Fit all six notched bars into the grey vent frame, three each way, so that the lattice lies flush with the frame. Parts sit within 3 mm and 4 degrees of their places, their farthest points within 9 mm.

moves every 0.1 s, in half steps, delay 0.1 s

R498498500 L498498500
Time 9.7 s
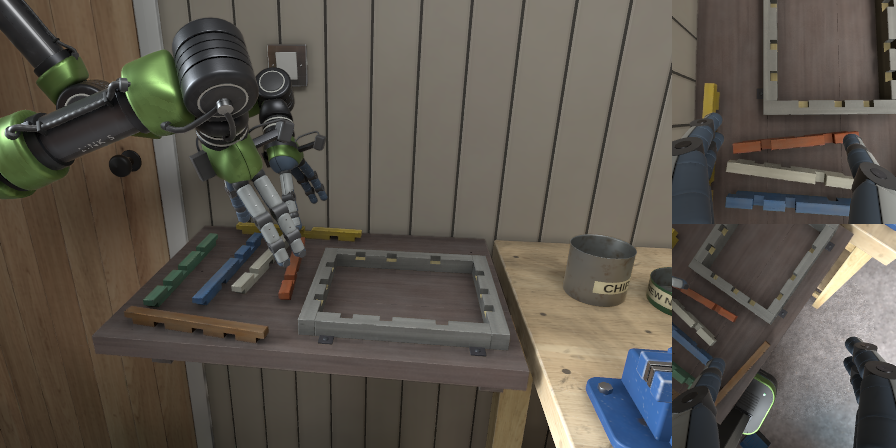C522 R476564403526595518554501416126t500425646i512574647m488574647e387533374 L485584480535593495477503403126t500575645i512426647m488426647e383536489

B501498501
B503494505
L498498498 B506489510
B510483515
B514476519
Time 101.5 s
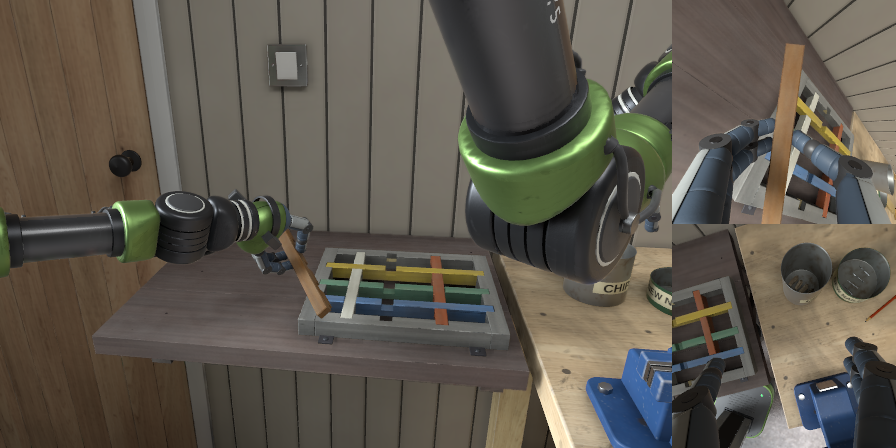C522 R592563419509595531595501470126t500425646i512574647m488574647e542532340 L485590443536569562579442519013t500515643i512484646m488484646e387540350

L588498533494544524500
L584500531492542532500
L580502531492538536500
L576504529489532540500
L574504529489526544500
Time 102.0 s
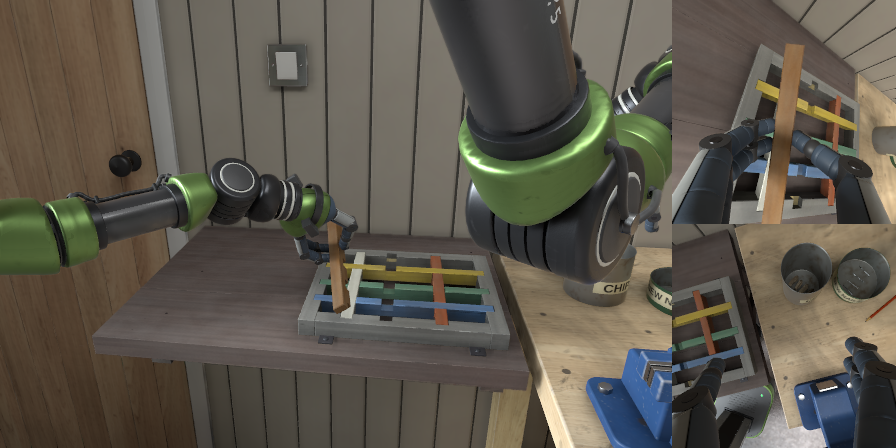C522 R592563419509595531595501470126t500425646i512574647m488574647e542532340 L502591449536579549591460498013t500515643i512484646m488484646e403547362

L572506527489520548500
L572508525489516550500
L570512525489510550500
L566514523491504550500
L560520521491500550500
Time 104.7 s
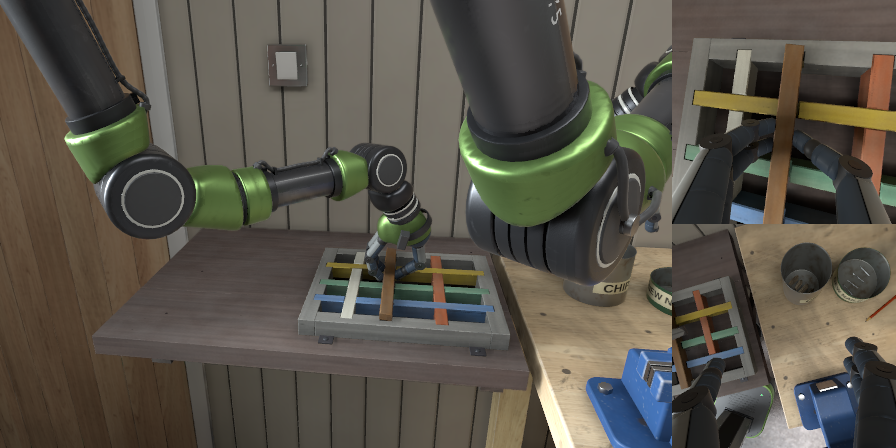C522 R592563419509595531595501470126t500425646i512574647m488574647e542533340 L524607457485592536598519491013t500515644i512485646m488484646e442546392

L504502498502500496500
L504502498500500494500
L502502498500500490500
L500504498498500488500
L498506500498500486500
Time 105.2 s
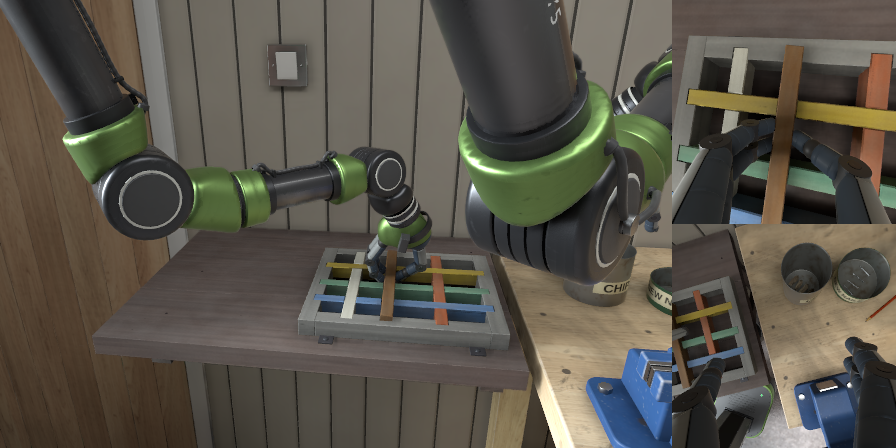C522 R592563419509595531595501470126t500425646i512574647m488574647e542533340 L525608457488592537598516491013t500515644i512484646m488484646e441546391

L498506500498500486500
L496506500498500490500
L494504500498500492500
L494502500498500494500
L492502500498500494500
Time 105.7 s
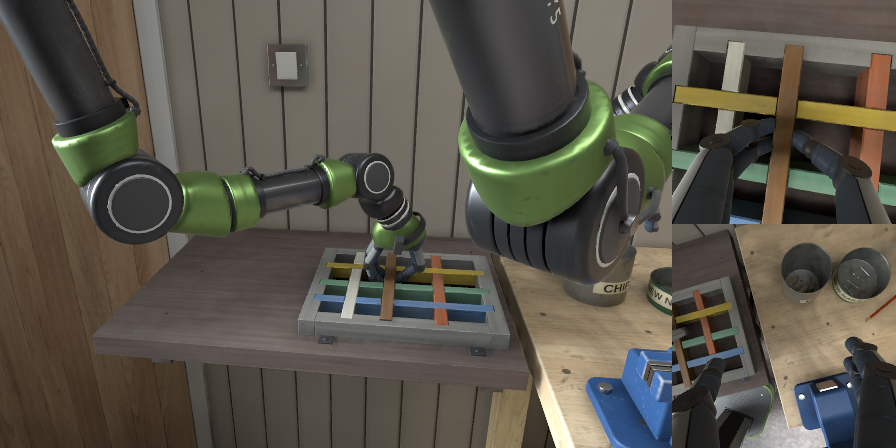C522 R592563418509595531595501470126t500425646i512574647m488574647e542533340 L525610457495593535599509491013t500515644i512485646m488484646e438547390

L492502500498500496500
L494504500
L498506500498500502500
L500508498498500504500
hold
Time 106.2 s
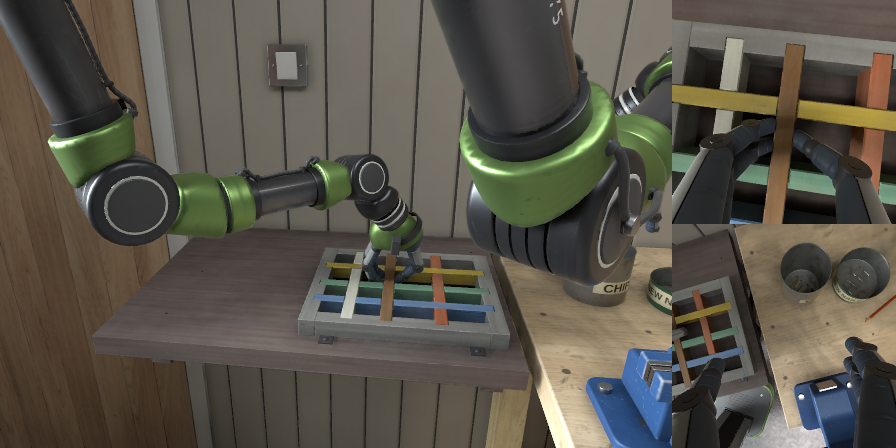C522 R592563418509595531595501470126t500425646i512574647m488574647e542533340 L524610457497594534599507491013t500515644i512485646m488484646e438547390

L500506498
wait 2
Lt500483492i500516493m500516493
L498504500t500492497i500508497m500507497
L498502500t500501500i500500501m500499500
L498498500i500499500
L498488498t500502500i500498500m500499500
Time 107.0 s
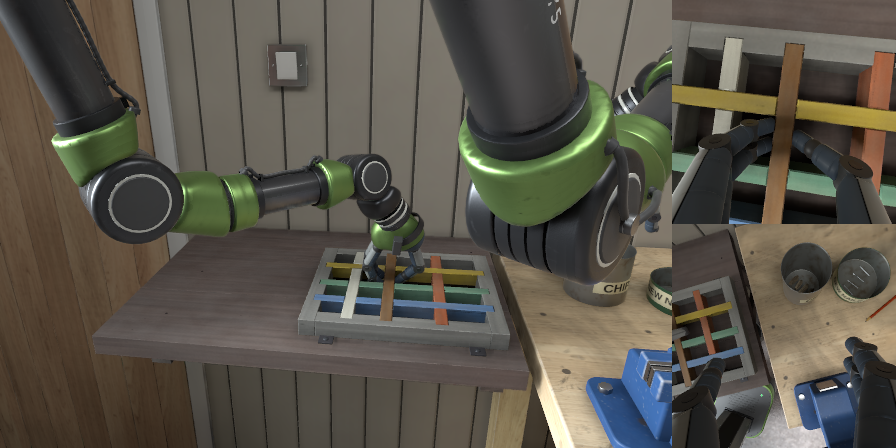C522 R592563418509595531595501470126t500425646i512574647m488574647e542532340 L525610457495594534599508491017t500516644i512483647m488482646e439547391

L498472498i500500499
L496450498502500498500t500503500i500498500m500497500
L494432494504500496500t500513501i500488500m500488500
L484420488510500486500t500520501i500480500m500481500
L472414480516500478500
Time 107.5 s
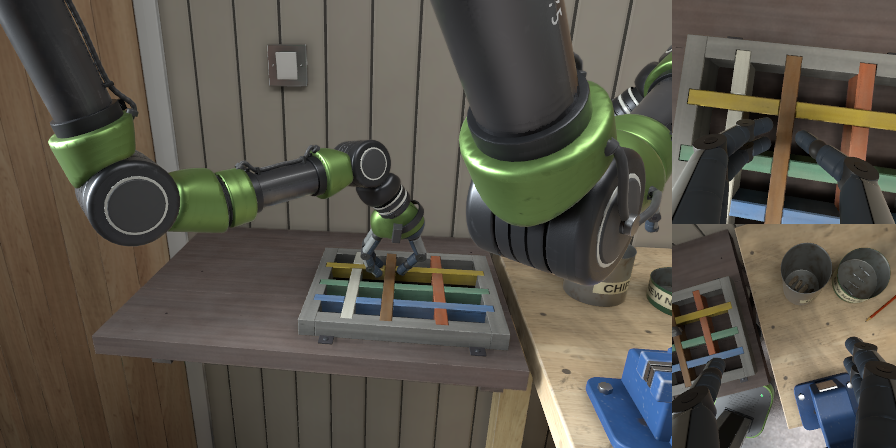C522 R592563419509595531595501470126t500425646i512574647m488574647e542533340 L524601456498593535599506491038t500528645i512473646m488472646e436547389

L460412471522500468500t500511500i500489500m500490500
L456408467526500464500
L454414467526500466500
L458426469524500470500
L468452476518500478500
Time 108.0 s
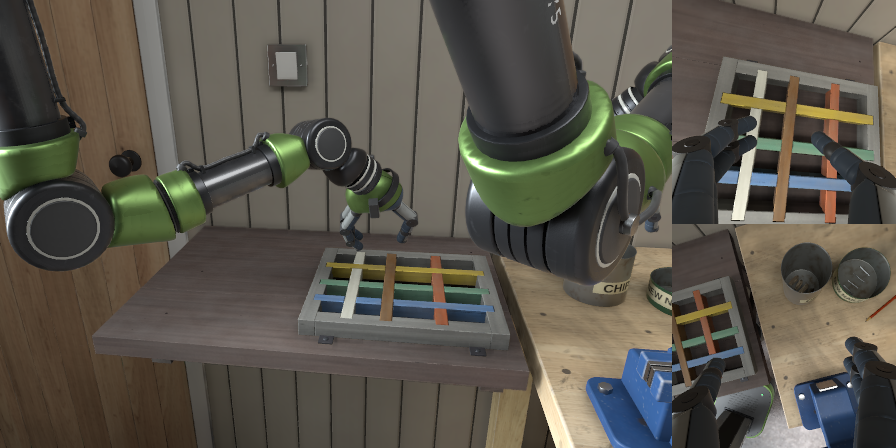C522 R592563418509595531595501470126t500425646i512574647m488574647e542533340 L517585451517585549599487490059t500539645i512462646m488463646e419550377

L476476482512500484500
hold
L492498494504500496500
L496498498
hold
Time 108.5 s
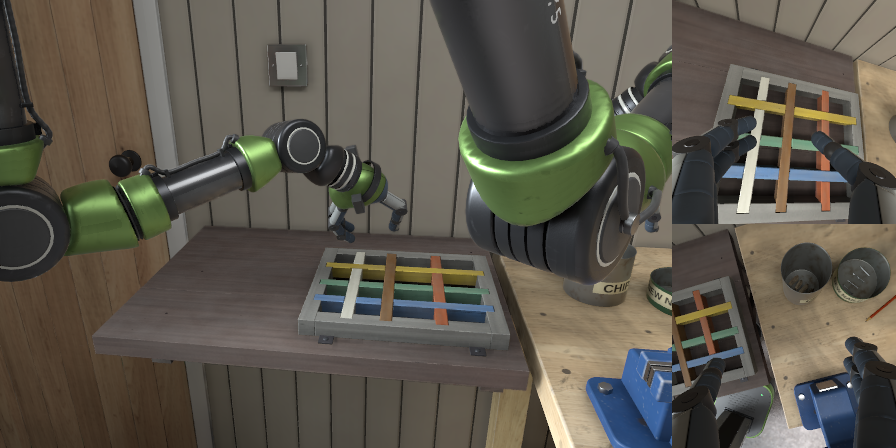C522 R592563419509595531595501470126t500425646i512574647m488574647e542532340 L514582449522581554597480489059t500539645i512462646m488463646e413549373

hold
hold
hold
hold
hold
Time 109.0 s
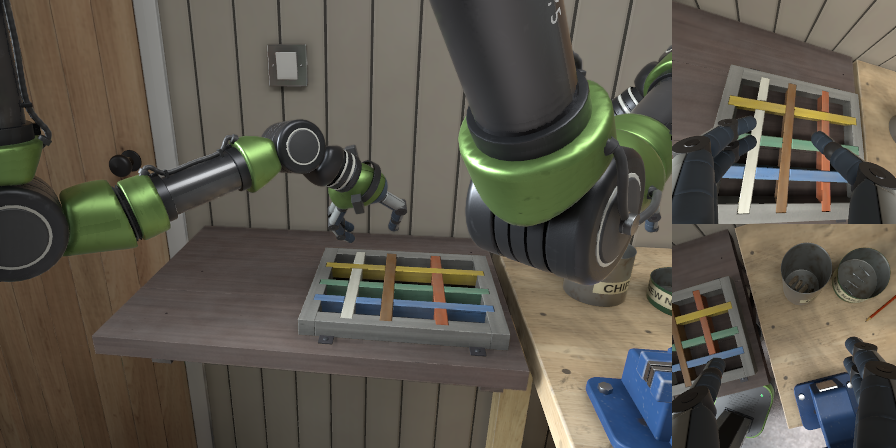C522 R592563419509595531595501470126t500425646i512574647m488574647e542532340 L514582449522581554598481489059t500539645i512462646m488463646e413549373

hold
hold
hold
hold
hold
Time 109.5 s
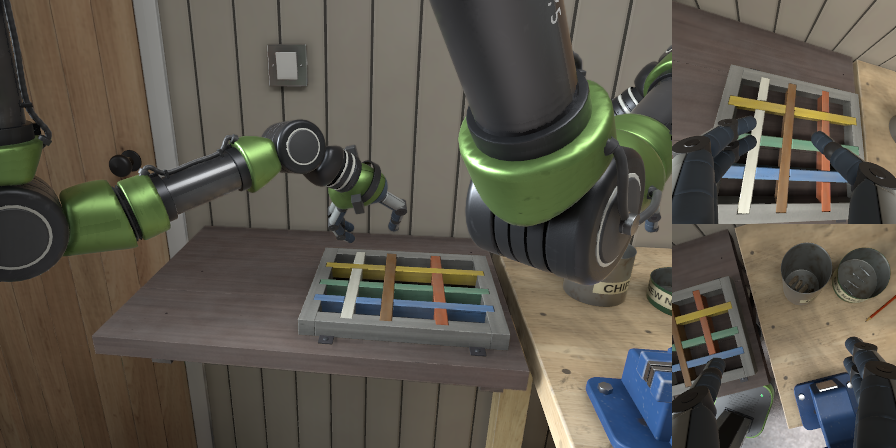C522 R592563419509595531595501470126t500425646i512574647m488574647e542532340 L514582449522581554598481489059t500539645i512462646m488463646e413549373

done
